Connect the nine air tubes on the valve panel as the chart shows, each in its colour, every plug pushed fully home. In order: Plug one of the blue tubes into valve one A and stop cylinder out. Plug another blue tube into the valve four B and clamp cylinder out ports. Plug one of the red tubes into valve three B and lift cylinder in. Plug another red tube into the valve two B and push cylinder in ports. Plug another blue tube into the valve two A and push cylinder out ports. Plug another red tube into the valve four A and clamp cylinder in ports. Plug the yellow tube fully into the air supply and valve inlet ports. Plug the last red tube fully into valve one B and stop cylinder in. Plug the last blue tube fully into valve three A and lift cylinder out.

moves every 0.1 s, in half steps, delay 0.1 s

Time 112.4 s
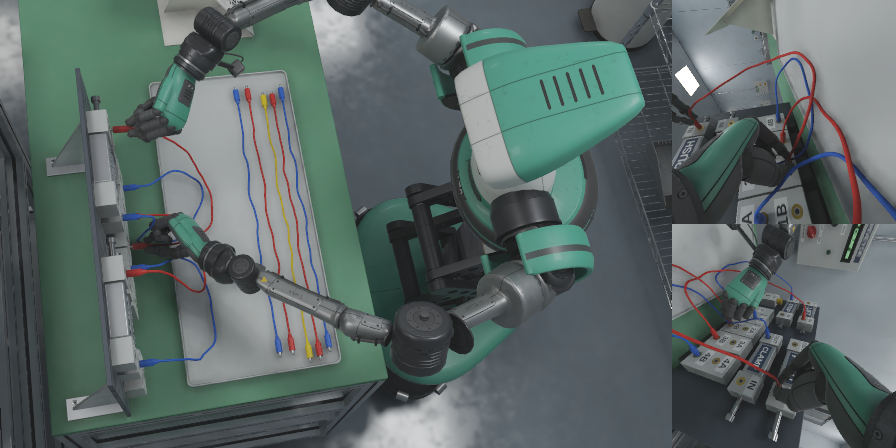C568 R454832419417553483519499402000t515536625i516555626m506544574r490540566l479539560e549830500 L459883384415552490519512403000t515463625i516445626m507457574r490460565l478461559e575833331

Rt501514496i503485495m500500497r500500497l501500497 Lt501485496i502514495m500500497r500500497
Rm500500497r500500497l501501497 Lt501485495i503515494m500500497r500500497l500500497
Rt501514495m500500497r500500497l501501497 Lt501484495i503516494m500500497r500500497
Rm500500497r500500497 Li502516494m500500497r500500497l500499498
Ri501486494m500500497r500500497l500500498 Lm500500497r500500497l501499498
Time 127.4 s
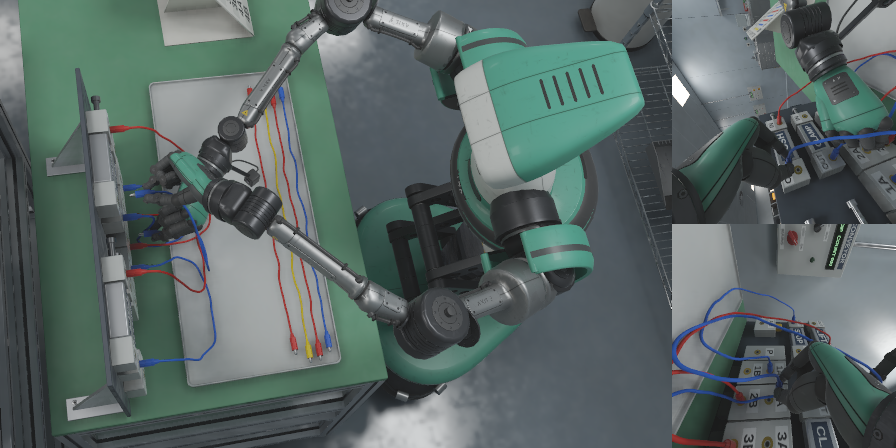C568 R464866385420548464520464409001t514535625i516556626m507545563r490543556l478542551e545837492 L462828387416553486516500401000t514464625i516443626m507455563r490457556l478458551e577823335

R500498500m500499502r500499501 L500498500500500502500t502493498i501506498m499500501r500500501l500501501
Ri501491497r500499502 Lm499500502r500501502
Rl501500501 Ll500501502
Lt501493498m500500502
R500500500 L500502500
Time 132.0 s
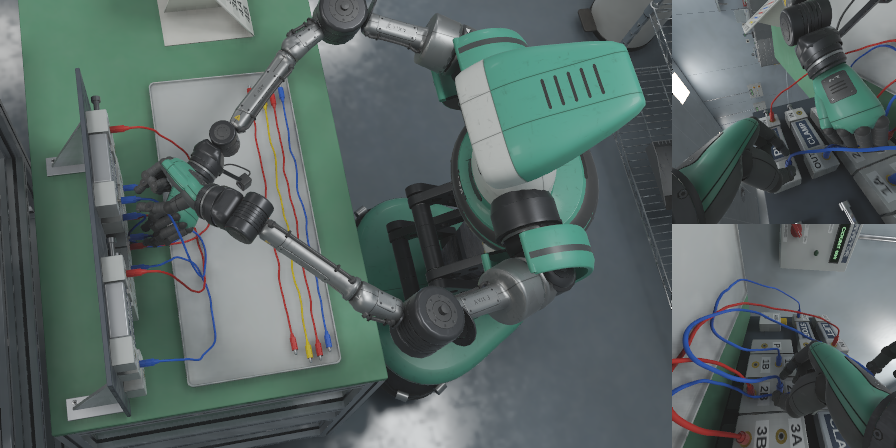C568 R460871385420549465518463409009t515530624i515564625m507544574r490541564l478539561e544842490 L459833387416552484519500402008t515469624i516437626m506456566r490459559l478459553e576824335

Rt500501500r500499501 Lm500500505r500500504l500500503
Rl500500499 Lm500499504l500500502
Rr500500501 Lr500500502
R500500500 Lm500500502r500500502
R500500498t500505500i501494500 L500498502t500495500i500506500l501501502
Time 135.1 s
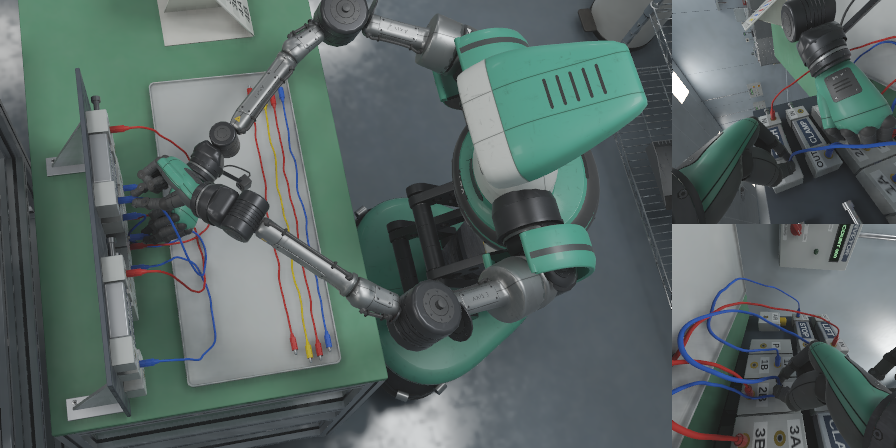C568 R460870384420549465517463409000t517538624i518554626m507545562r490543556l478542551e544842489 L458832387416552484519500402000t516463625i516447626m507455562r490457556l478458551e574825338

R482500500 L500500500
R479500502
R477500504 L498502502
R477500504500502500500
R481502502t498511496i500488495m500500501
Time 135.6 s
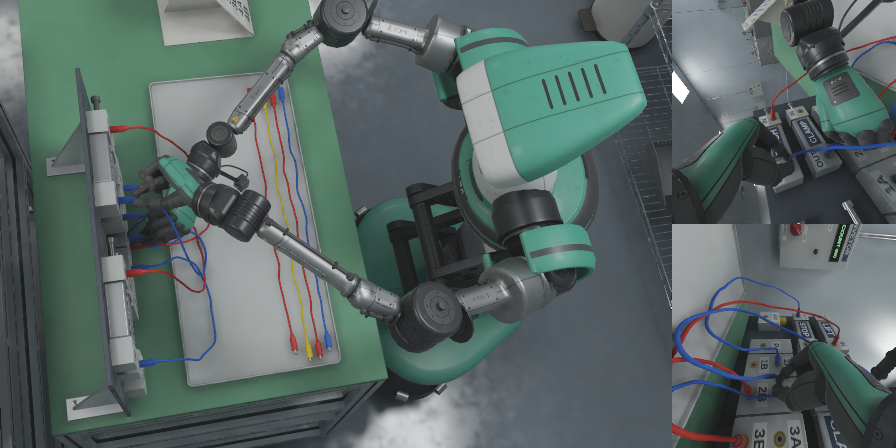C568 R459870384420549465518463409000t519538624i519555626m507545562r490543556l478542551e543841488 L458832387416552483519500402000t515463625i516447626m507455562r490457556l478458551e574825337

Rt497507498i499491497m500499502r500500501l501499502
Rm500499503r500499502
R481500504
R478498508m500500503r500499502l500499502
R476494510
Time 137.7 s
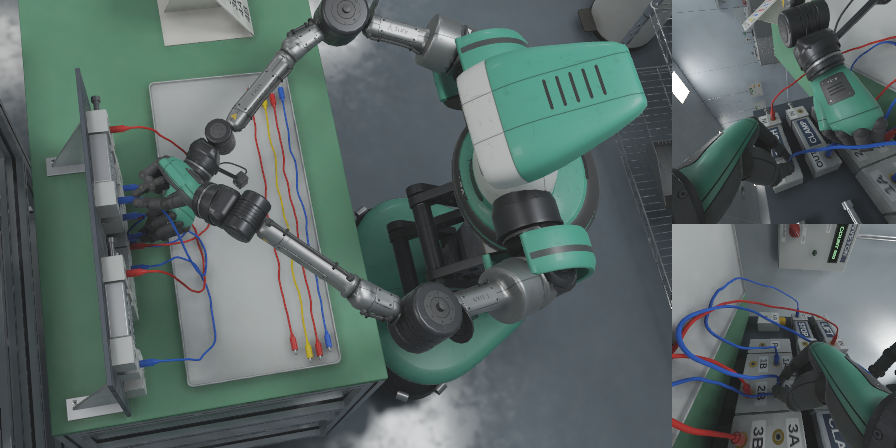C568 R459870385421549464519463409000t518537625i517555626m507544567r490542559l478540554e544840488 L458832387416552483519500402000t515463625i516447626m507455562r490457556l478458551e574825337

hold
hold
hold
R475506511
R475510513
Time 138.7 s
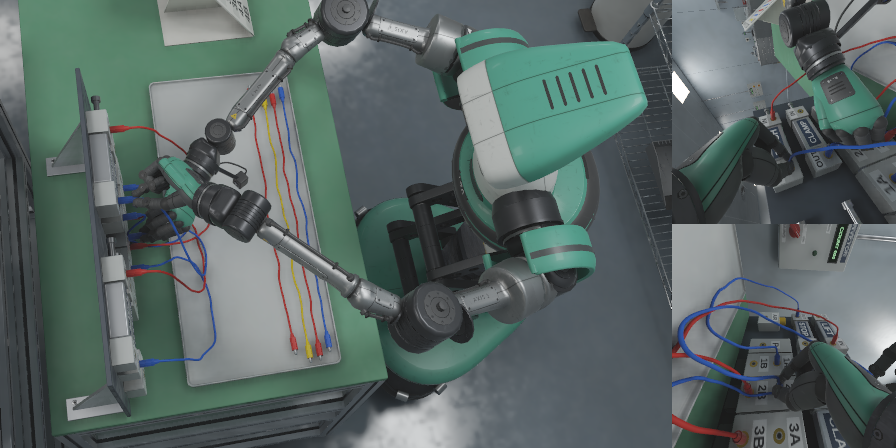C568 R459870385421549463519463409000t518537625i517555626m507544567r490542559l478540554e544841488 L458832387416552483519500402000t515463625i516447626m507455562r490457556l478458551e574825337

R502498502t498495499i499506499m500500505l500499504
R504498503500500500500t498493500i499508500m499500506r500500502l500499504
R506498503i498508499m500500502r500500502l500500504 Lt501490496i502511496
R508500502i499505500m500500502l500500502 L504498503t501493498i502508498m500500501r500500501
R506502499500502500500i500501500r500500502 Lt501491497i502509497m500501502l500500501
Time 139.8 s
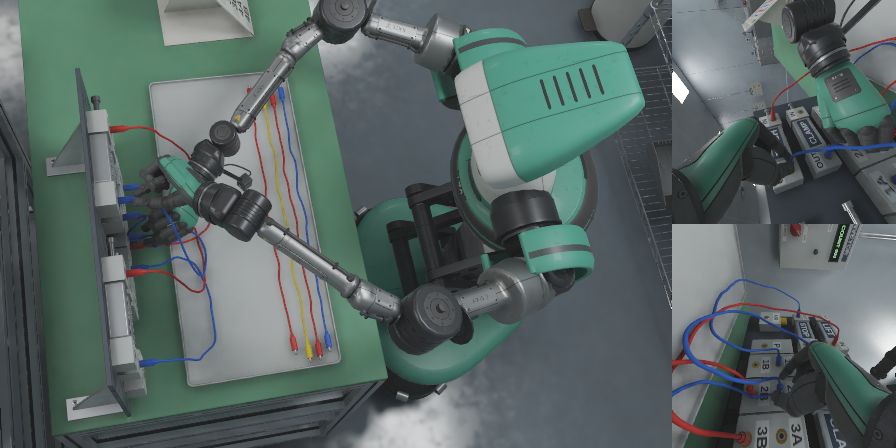C568 R461871385420549465517463409009t515530625i515564625m507544574r490541565l478539559e544841490 L458832387416552483519500402000t515462625i517447626m507455563r490457556l478458551e575824337

Rr500500501 Lt501491497i501509497r500501501l500501501
Rt500504500i500497500 Lm500501502r500501502l500501501
R500498498t500506500i500495500
R501498496 Lm500500501l501500501
Rt500505500i501495500
Rt500505500i501495500 Lm500500501
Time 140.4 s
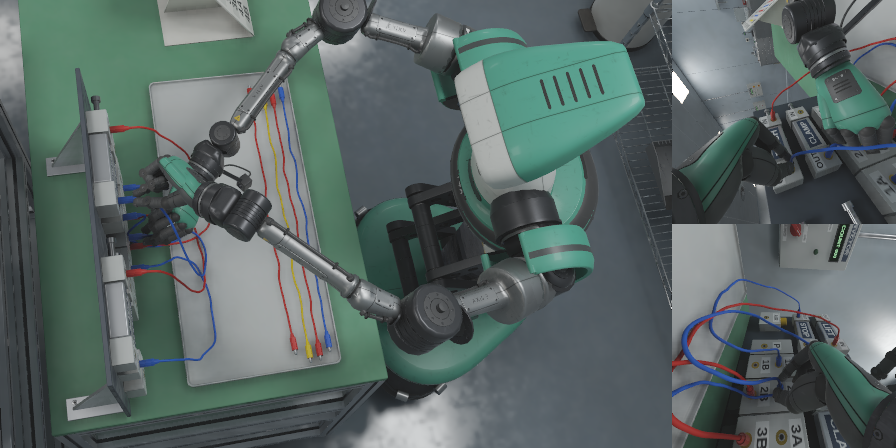C568 R460871385420549465517463409002t515535625i516559626m507544574r490540566l478539559e544841490 L458832387416552484519500402000t514463625i517447626m507456565r490458558l478459552e575824337

Rt500505500i501495500
Rt500501500i501494500
R498498500t500507498i501494498r500500499
R494498499t501513496i502488496m500500497r500500497l501500498
Rt501518494i502484493 Lt501490497i501510497
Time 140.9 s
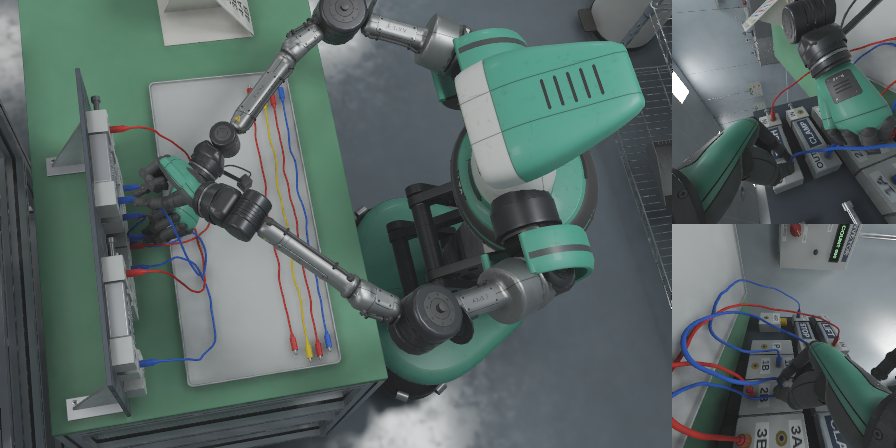C568 R461871384420549465517463409000t515537625i517555627m507544574r490540566l478539559e544841489 L459832387416552484519500402000t514463625i517447626m507456566r490458558l479459553e575824337

Rm500500497r500500497l501501497 Lt502488497i502511496m500500499r500500499
Rt501519494m500500497r500500497 L500500500t502487496i502513495m500500498l500499499
Rm500500497l501500498 Lt502489497i502509497
Ri503484494m500500497r500500497l500500498 Lt502490497i501506498
R492500500 Lt502491498i500504499
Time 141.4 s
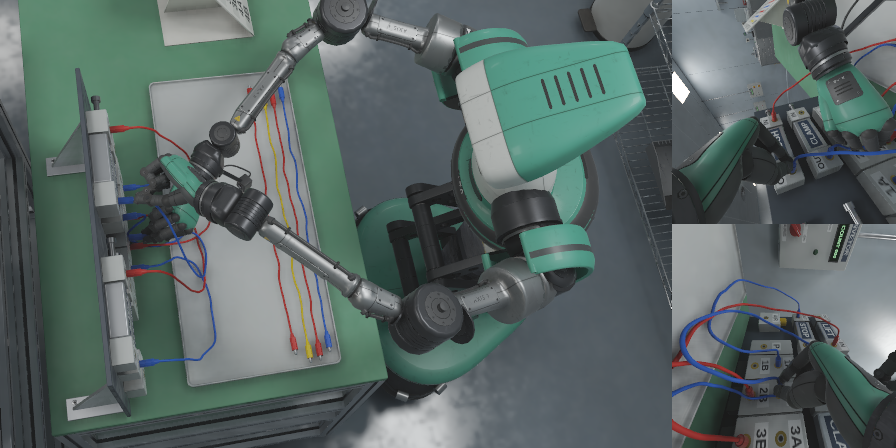C568 R461870384420549465517463409000t515539625i516555626m507544569r490540561l479540556e544841489 L459831387416552484519500402000t513461625i518454624m507456564r490458558l479458552e575824337

R490500500m500500497r500500497l500500498 Lm500500501l500501501
R485498501 L496504499t503488497i501507497l500501500
R484500501m500500497r500501498l500501498 L494504499t504486496i502509497m500499500r499499499
R479500502 Lt504485495i502510496m500499499l500499499
R477502502m500501498r499501498 L494504499t504483494i502511495m500499498
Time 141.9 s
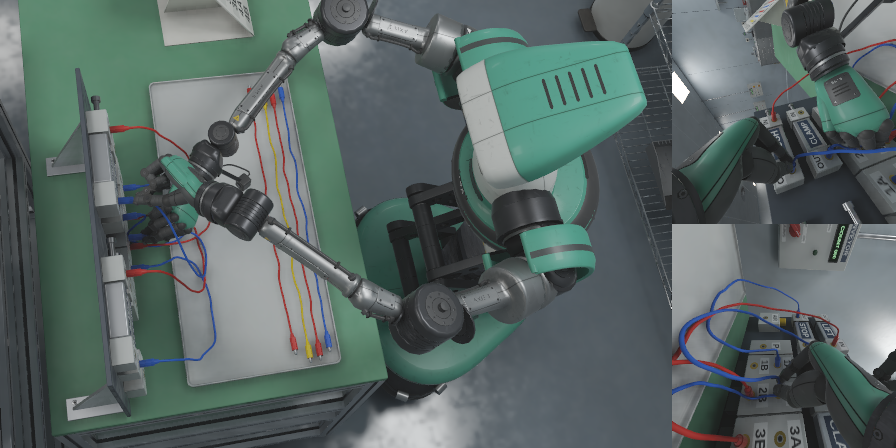C568 R460870384421549464518463409000t516539625i517555627m507544565r491540558l479540553e544841488 L459831387416552484519500402000t512461625i517453624m507456565r490458557l478459552e575825337

R477502502 Lt504483494i502513494r500500499
Rm500501499r499501499l500501499 Lm500500499
hold
Lt505490497i502509497m500501500
Li501508497m500501502r500500502l501501501
Lt504490497m500501503r500501502l501501502
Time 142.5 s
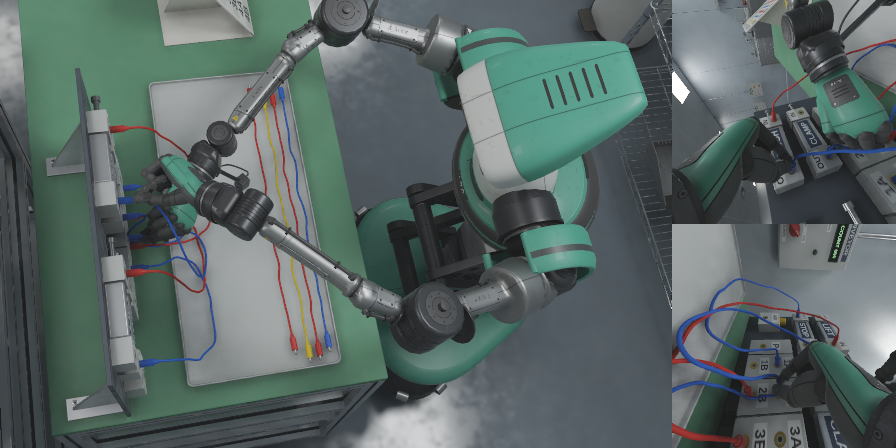C568 R460870384421550464518463409000t518539625i517555627m507545563r490542556l478542551e543841488 L459831387416552484519500402000t511459625i517451625m507455563r490457556l478458551e575825337

L492504498m500500503r500501503l501501502
L490506498m500500502
L488508498l500500501
L488508498
Lm500500501
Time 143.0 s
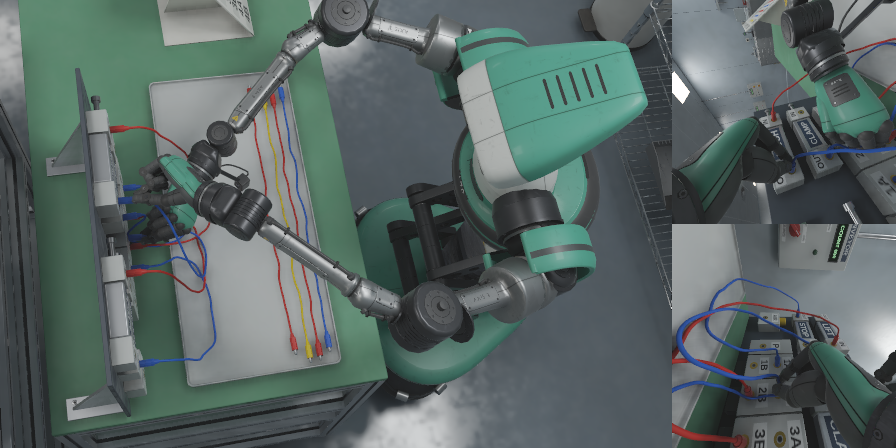C568 R460870384421549464518463409000t518539625i517555627m507545563r490542556l478542551e543841488 L458832387416552484519500402000t511459625i517451625m507456566r490458559l478459554e574825337

hold
hold
R476502506
R474504509
R474504509
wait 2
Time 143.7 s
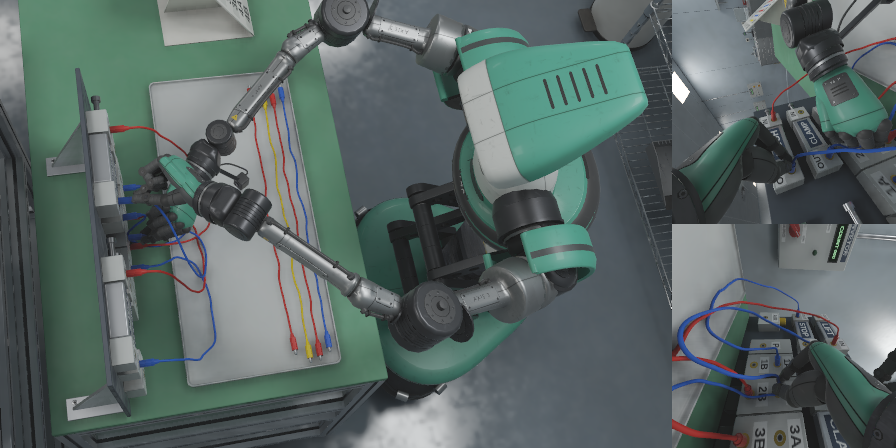C568 R459870384421550464518462409000t518539625i517556627m507545563r490542556l478542551e543841488 L458832387416552484519500402000t511459625i517451625m507456567r490458560l478459554e574825338

R474506507
R474510509
hold
hold
hold
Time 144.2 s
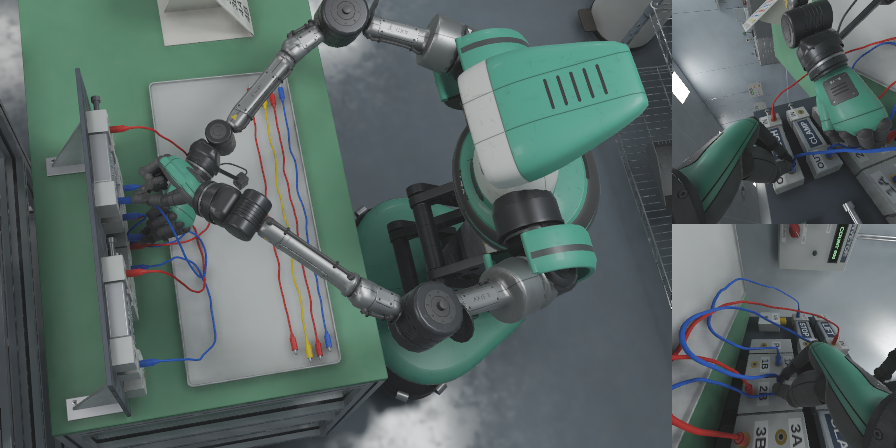C568 R459870385421549463519462409000t518540625i517556627m507545563r490542556l478542551e543841488 L458832387416552484519500402000t511459625i517451625m507456567r490458560l478459554e574825338

R474508509
R471508511
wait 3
R471506511
R471506513
hold
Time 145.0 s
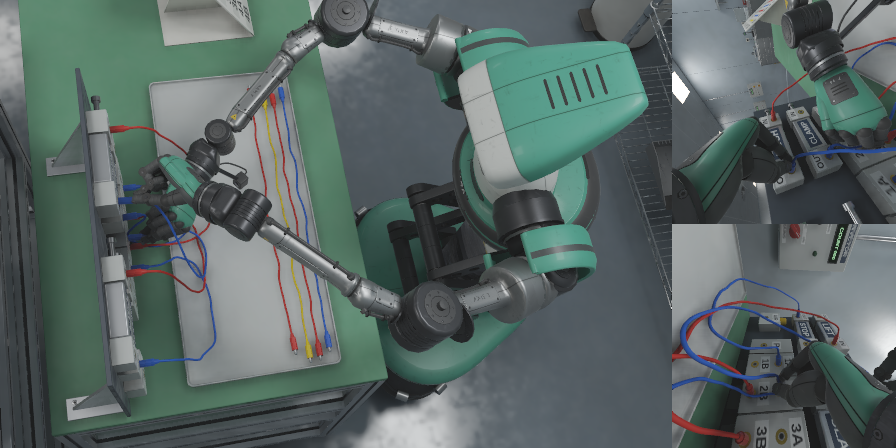C568 R459871385421549463519462409000t519540625i517556627m507545563r490542556l478542551e543842488 L458832387416552484519500402000t511459624i517451625m507456567r490458560l478459554e574825338

hold
hold
R471502511
R473498511
R473498511
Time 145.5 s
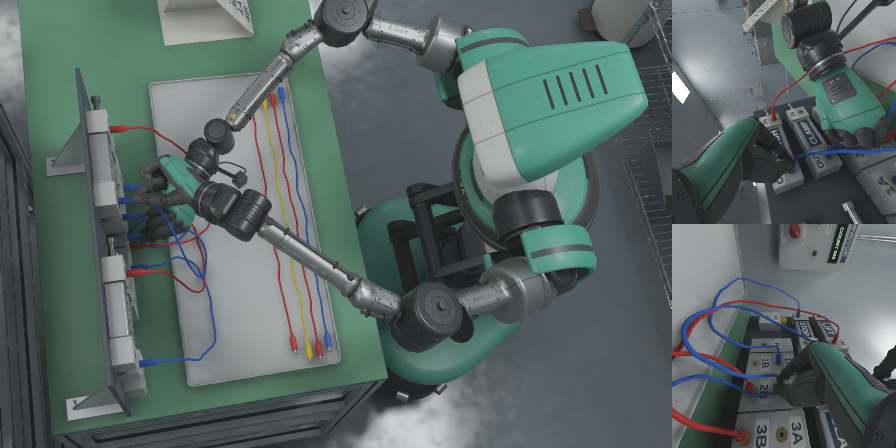C568 R459871385421549463519462409000t518541625i517557627m507545563r490542556l478542551e543841488 L458832387416552484519500402000t511459624i517451625m507456567r490458560l478459554e574825338

hold
Rt498513495i501483494r500501500
Rt498509497i501487496m500499501r500501501l501500501
Rm500499503r500500502l501499502
hold
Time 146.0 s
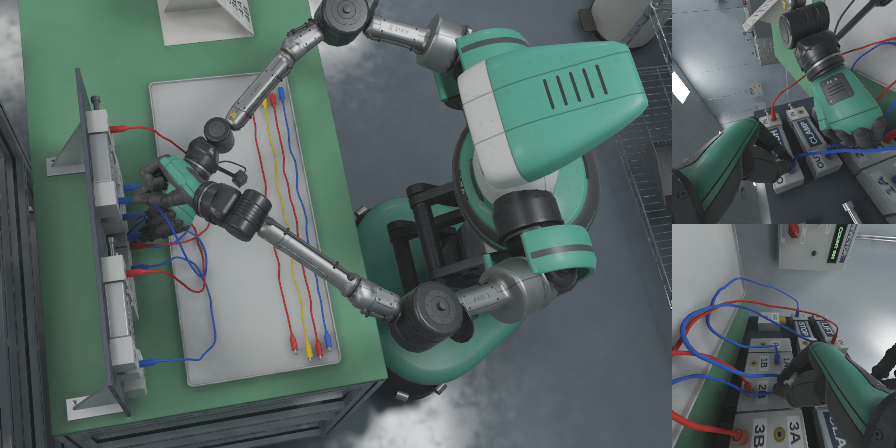C568 R459870385421550463519462409000t517540625i516557627m507545563r490543556l478542551e544841488 L458832387416552484519500402000t511459624i517451625m507456567r490458560l478459554e574825338

R476502510t498510497m500500503r500499502l500499502
R491502506 L494504499
R506502503 L496502499
R508500502 L498502500
R502498500t499511496i501485495
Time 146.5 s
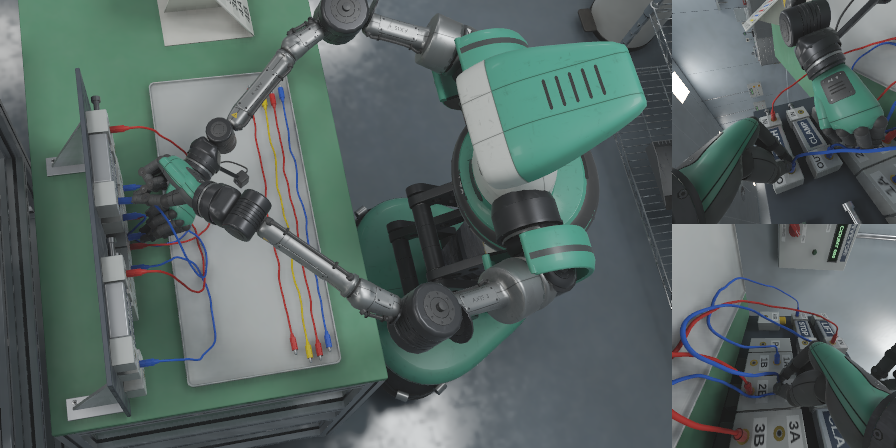C568 R460870386421550464518463409000t516540625i517558627m507544567r490541559l478540554e544841489 L458832387416552484519500402000t511459625i517451625m507456567r490458560l478459554e574825337

Rt500512496i501484495m500500499l501500499
Rt500514495i502483494r500501499
Rt501514495i503483494m500500498l500500499
Rt501509497i502488496m500500501r500500501l500500501 Lt504495498i501504498m500501502r500500502l501500501
Rt500498499i500499498m500499505r500498503l501499504 Lt504504499i499494500m500501505r500500503l500500502
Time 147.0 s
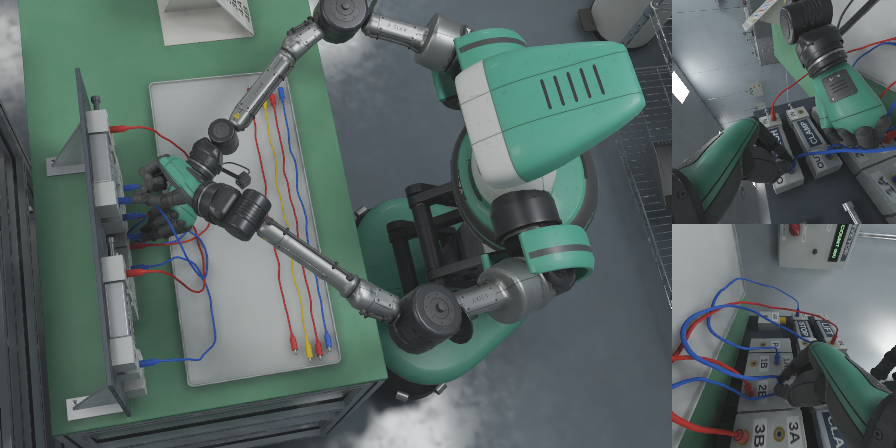C568 R460870385420549465517463409000t515540625i516557627m507544566r490542559l479540553e544841490 L458832387416552484519500402000t511459624i517451625m507456567r490458560l478459554e574825337

Rt500491499i500506498m500499508r500499503l500499503 Lt503510500i498487500m500500506r500499504l501502505
Rt500491499i500506498m500498505 Lt503510500i498487500m500500505r500500502
Rt499492499i499507499m500500502r500500502l500500502 Lt502509501r500500502
R502500500t500497500i499503500m500501501r500500502 Lt501504500l500500501
Rr500500502 Lt500501500r500501501
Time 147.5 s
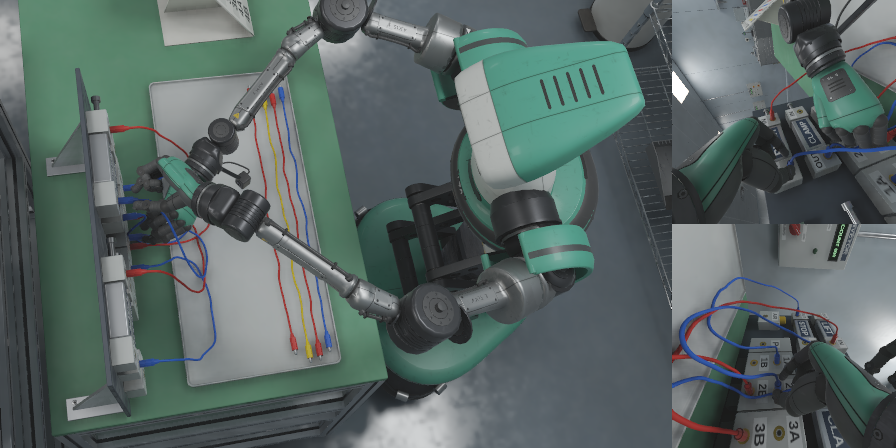C568 R460870386420549465517463409007t515531624i516563625m507543573r490541562l478539557e544841490 L458832387416552483519500402007t515469624i515438625m507457574r490458564l479461559e574825337

Ri500499501r500500502l500500502 Lr500501501
Rr500500502
R504498501 L504498501r500501501
R521490508500502500500l501500500 L520490502500498500500
R539482518502506500500 L542480504500494500500e532466474
R564476529502514498500r500499501 L570472506500486500500
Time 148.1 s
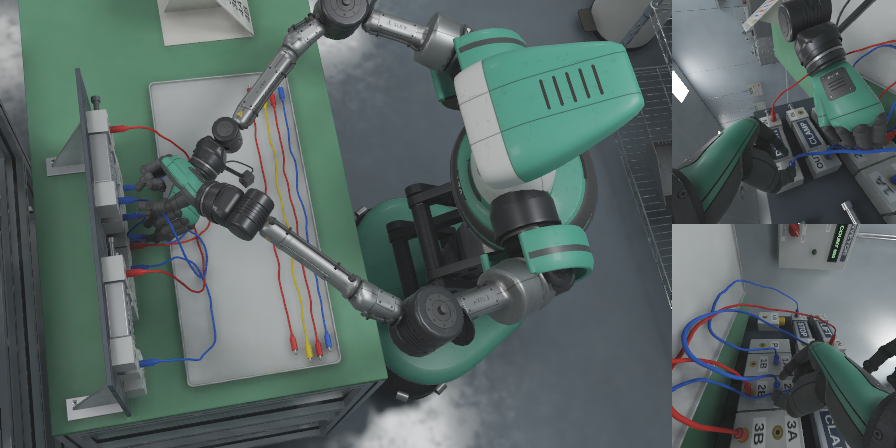C568 R462869387420549466516463409008t515530624i515563626m507544574r490541565l479539560e544840492 L460831387416552483520500402008t515470624i515437625m507457575r490460566l479461559e575824336

R578474538505522497500e528454554 L589474505500476500500
R583478543507530495500e532444547 L595482502502470500500
R581486544507534495500e530450534 L592490498502466500500
R572494547507536493500 L583502490502464498500
R563500553509536494500 L575516482500462498500e537478487
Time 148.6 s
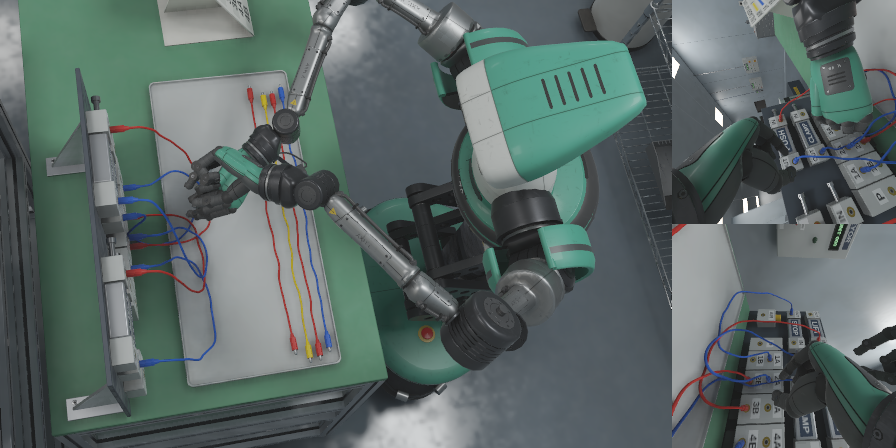C568 R483864398416553487493467406008t515530624i515563626m507544574r490540566l479539559e551829504 L483826387422551464543501410008t515470624i515437625m507457575r490460566l479461559e592807328

R549500561509536494500 L566524474500462498500e524494482
R542502565509538494500 L561534467500462500500e512508480
R535506570509538494500 L556542462502462500500e504516480
R531506573509538496500 L551548457502462498500
R525508578509538494500 L548554454500462498500
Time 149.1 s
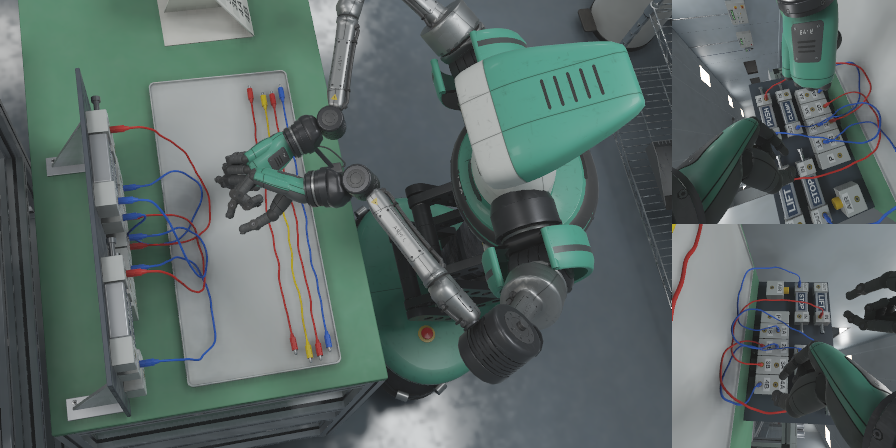C568 R495865416420557518461474411008t515530624i515563626m507544574r490540566l479539559e557823510 L501835378438552441570503429008t515470624i515437625m507457575r490460566l479461559e599806323

R521510581509538494500 L544558450500460498500
R516510585509536494500e517492520 L543564447500460498500
R514512586509538496500e515492517 L539568445500462498500
R512512586509538496500e512498512 L537570444500462500500
R510516583507538493500e509504514 L537572444500462500500e483522493
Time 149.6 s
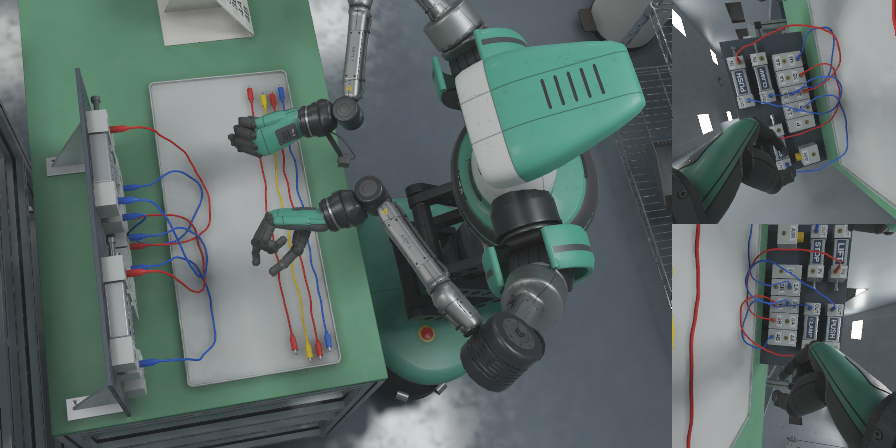C568 R500868439433558547434482427008t515530624i515563626m507544574r490540566l479539559e561822516 L513851364461552424590503456008t515470624i515437625m507457575r490460566l479461559e600808320

R509518581507538493500e508504512 L535572446500462498500e478534490
R509520579509538494500e504504509 L533572447500462498500
R508526575509538494500e499508504 L530576451500462498500
R507530571509536496500e496506499 L527574456500462500500
R504538562509536496500 L523574464500464498500
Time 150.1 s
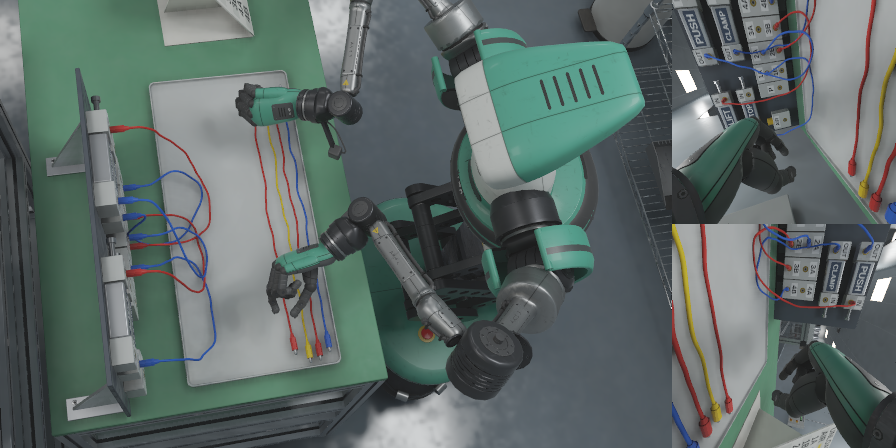C568 R503874461456557569413491452008t515530624i515563626m507544574r490540566l479539559e563824519 L523870350488553416599504488008t515470624i515437625m507457575r490460566l479461559e595814318

R501540549509536496500 L518566473500468500500
R500542531507528495500 L509556483500476500500e468520518
R499534514505518497500 L504540491500484500500e476510520
R501520506502510498500 L503518496500492498500
hold
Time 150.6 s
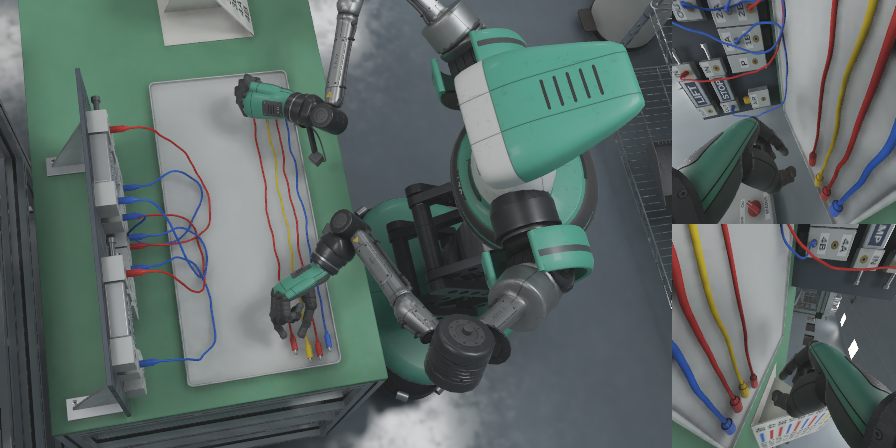C568 R504883470476554581404496474008t515530624i515563626m507544574r490540566l479539559e559826516 L527884344507553416599504510008t515470624i515437625m507457575r490460566l479461559e587820322

hold
hold
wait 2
L500500500
L502498500
L504496501
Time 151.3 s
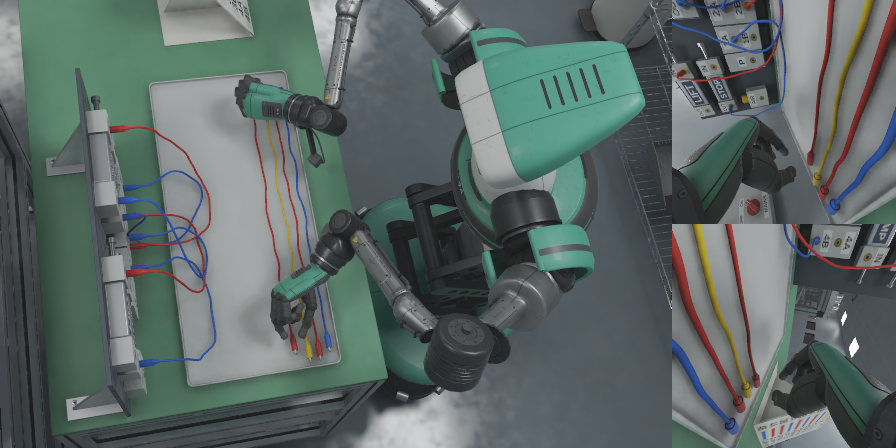C568 R504884471476554581403496474008t515530624i515563626m507544574r490540566l479539559e558827515 L527885344507553416599503511008t515470624i515437625m507457575r490460566l479461559e587820322

L506496501
hold
hold
R500502500 L500502500
R500516498500494500500 L502514500500502500500
R500530498500490500500 L504530501500506500500
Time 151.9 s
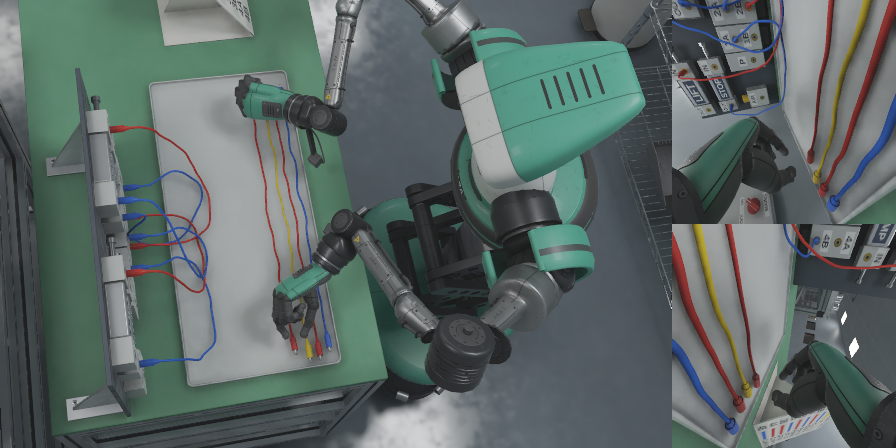C568 R504884471476554581403496474008t515530624i515563626m507544574r490540566l479539559e558827515 L528884344507553416599503511008t515470624i515437625m507457575r490460566l479461559e587820322

R502536500500490500500 L504536501500506500500
R502534500500492500500 L504532501500506502500
R500526500 L502524500
R500518498e495504495 L500518500
R498512498e495498493 L498514502e492502509
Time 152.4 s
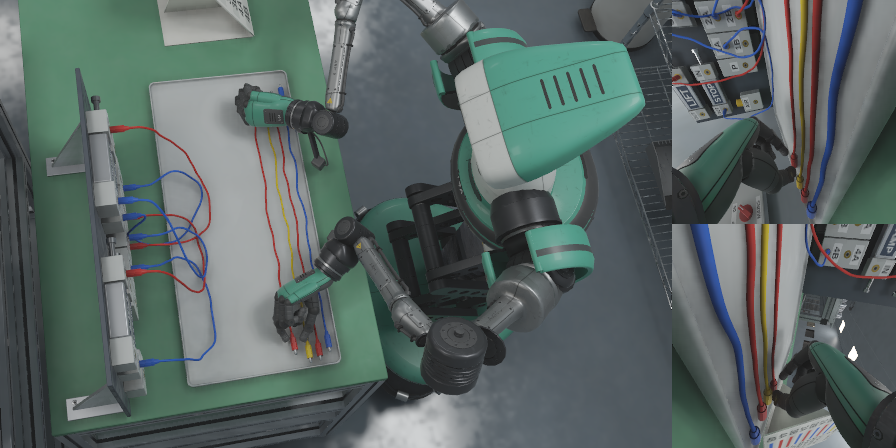C568 R504892470471554579405496468008t515530624i515563626m507544574r490540566l479539559e558830516 L528892344503553415600504506008t515470624i515437625m507457575r490460566l479461559e585823322

R496510499 L496510501
L496504499
R500506500 L498504500
R500506500 L500504500t502499500
Rt503499501
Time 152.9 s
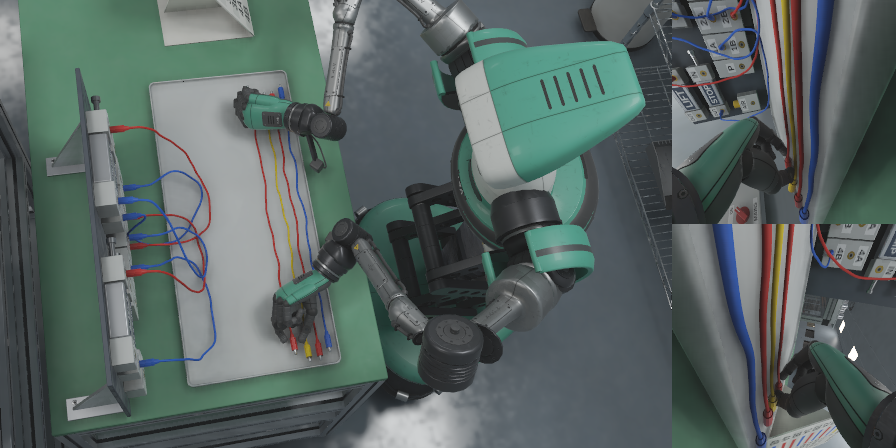C568 R504894470471554579405496468007t513531624i515563626m507544574r490540566l479539559e557830515 L527894344503553415600504506009t513471624i515437625m507457575r490460566l479461559e584824323

Rt504498501 Lt503496500i501502500m500500499
Lt503492498i501507498m500500497r500500498l500499498
Rt503502501i500497500 Lt503487497i502512497r500500497l501500497
Rt503505500i501494500 Lt503488497m500500497r500500497l501499497
R502502502 L500502498m500500497r500500497l501499497
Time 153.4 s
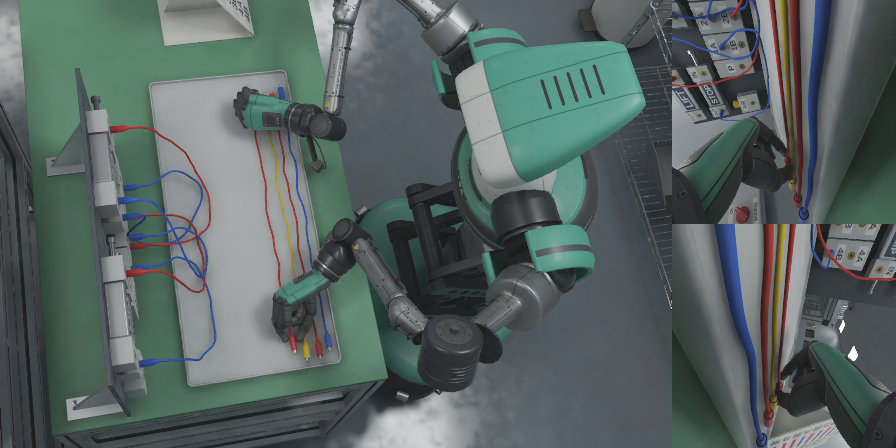C568 R504894470471554579405496468006t513532624i515562626m507544574r490540566l479539559e557830514 L527894345503553415600504506001t514464623i516440624m507456572r490460564l479461558e584824323

Rt502506500i501492500 L500502498500500498500t502492498i501509497m500500497r500500497
R500504502500500500500i501492499 Lm500500497r500500497l500500498
Rt501503499i501493498r500500499 Lt502491497i502510497m500500497r500500497l500500498
Rt502508497i502490496m500500498r500501498l500500498 Lm500500497l500500498
Rt503513495i503485494m500500497r500500497 Lm500500497r500499497l500499498
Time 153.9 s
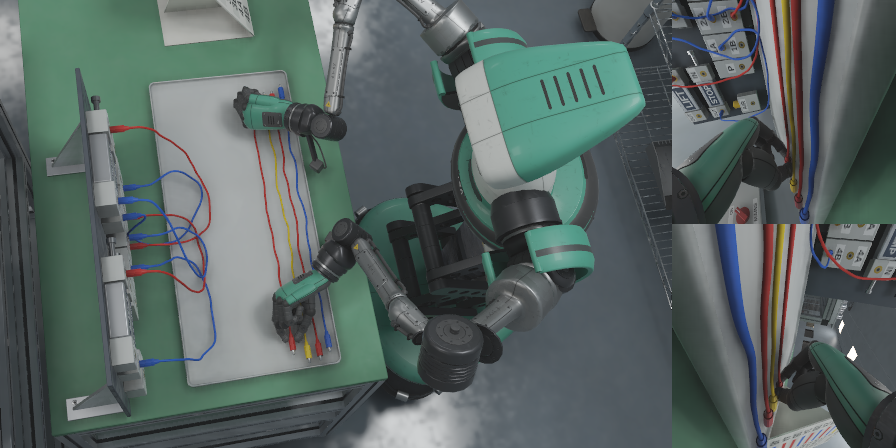C568 R504894470470554579406495468001t514536625i515559627m507544574r490540566l479539559e557830515 L527894344503553415600504506000t514463623i516441624m507456568r490460560l479460554e584824323

Rm500500497r500500497l501500497
R502502500t502513496i503484495m500500497r500500497 Lm500500497l500499498
Ri503484494m500500497r500500497l501500498
Rm500500497r500500497l500500498 Lm500499498r499499499l500499499
hold
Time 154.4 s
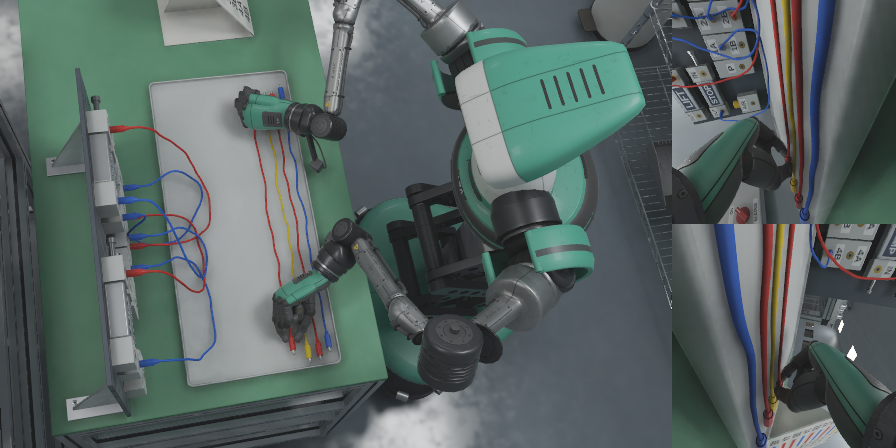C568 R504894470470554579406495468000t514537624i516559626m507544569r490540562l479539556e557830515 L527894344503553415600504506000t514463623i516441624m507456563r490459557l478459551e584824323

Rm500500497r500500497l500500498
R502502500 L502500498
R502494500m500500497r500501498l500501498 L502492498
R502484500 L500482498
R500464500t502511497i501487496m500501497r500501498 L500464500t501493498i500508498r500499500
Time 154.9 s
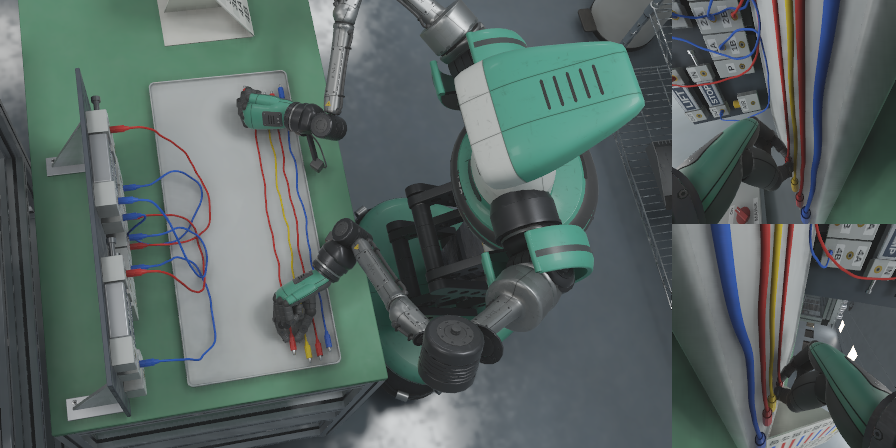C568 R504893470470554579406496467000t514537624i517558626m507544565r490540558l479540553e557830515 L527893344503553415600504506000t515463623i516441624m507455563r490458556l478458551e584824323

R500454500t502507498i500491498r499501499l500501499 L502456500t501497499i500504499
R502468500i500493498m499500500r499502500 L502468500t501498500i500503500m500500501r500499501l501501501
Rm500499502l500500501 L500488500i501503499m500500502l501501502
Rr500501501 Lt500496499m500500503r500500502
R498500502m500500502 Lt500495499i500504499
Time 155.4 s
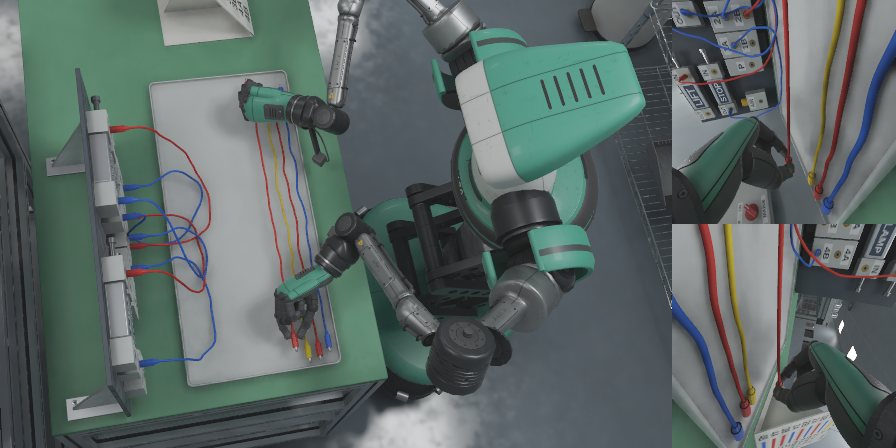C568 R504886470470554579406496467000t515536625i516558626m506544564r490542558l478541552e559828517 L528886344503553415600504506001t515464624i516441625m507455564r490457557l478459552e587821321

hold
hold
L502514500
L500528500i501506499r500501500l500500501
L500532500e489508506
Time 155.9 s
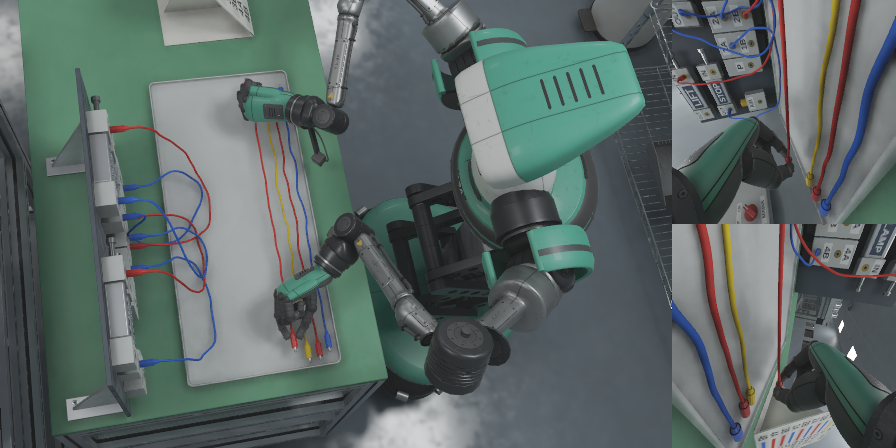C568 R504886470470554579406496468000t515536625i516558626m506544566r490542558l478541553e559828517 L528888345503553415600504506001t515464624i516441625m507455565r490458558l479459553e587821321

L500528500
L500518500
L502510498
L502504498
Rt500507498r500500501
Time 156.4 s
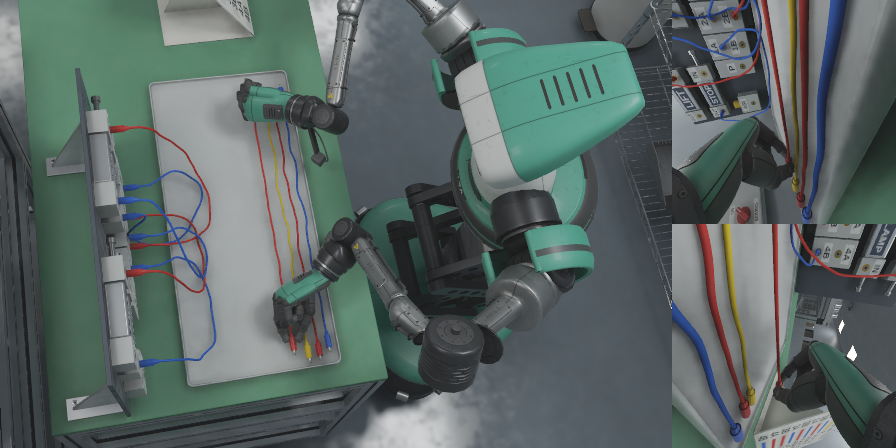C568 R504886470470554579406496468000t515536625i516558626m506544566r490542558l478541553e559828517 L527893344503553415600504506001t515464624i516441626m507455565r490458559l478459553e584823323

hold
hold
Lt500496499i501503499
L500498500t500499500i500501500
L500496500t500501500i500499500
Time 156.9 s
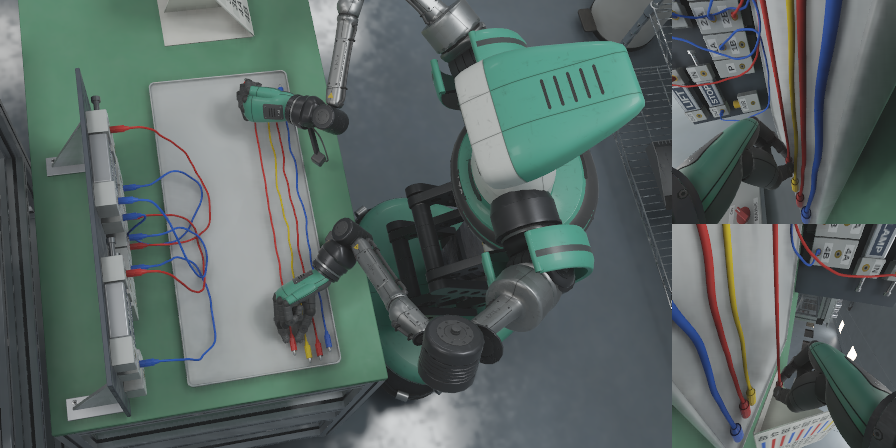C568 R504886470470554579406496468000t515536625i516558626m506544566r490542559l478541553e559828517 L527894344503553415600504506001t515464624i516441626m507455565r490458559l478459553e584823323

L500494500t500501500i499499500
L500486498t500502500i500498500
L500478500t500503500i499497500
L500470500t500504500i499497500m500500502r500500502l501501502
L500466500r500500504l500501504
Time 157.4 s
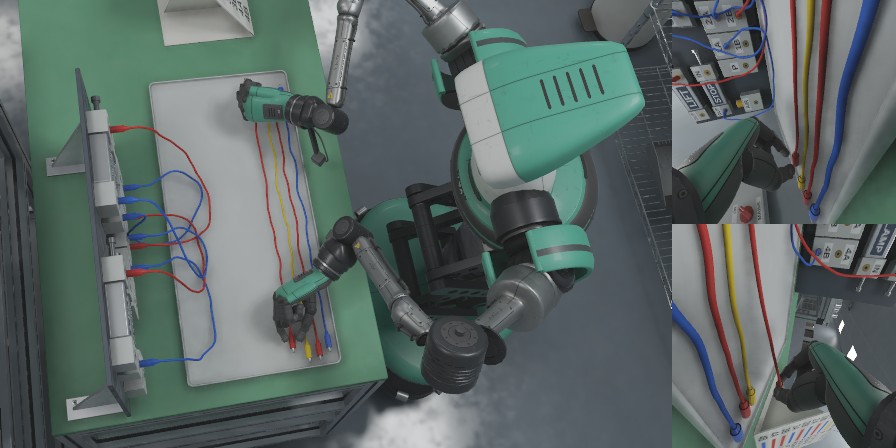C568 R504886470470554579406496468000t515536625i516558626m506544566r490542559l478541553e559828517 L527890344503553415600503506005t514467624i515438626m507455566r490458559l478459554e586822322

L500468500i500499500m499502505l500500503
L502476500r500500503l500500502
L502486500m499499504r500500502l500500502
L500494500m500500502r500500502
Lm500500502
